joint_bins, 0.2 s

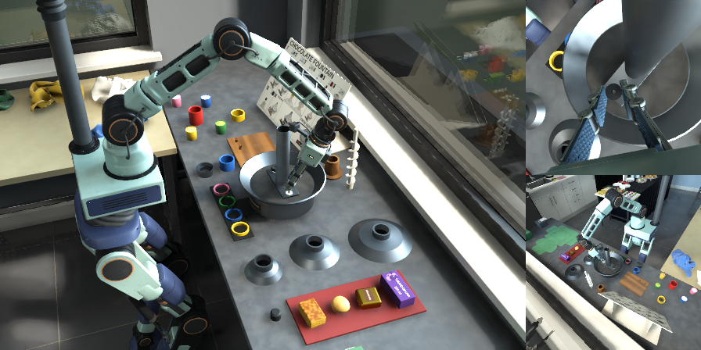R joints 8 50 -14 84 19 72 8, 482 -96 883, -34 25 -91, 59 80 0, 26. Torso joints 372. Base. Camera -76 -1336 1971, 28 74 -62, 94 -35 0

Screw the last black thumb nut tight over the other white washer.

128 129 128 128 128 127 128 0 128 128 128 128
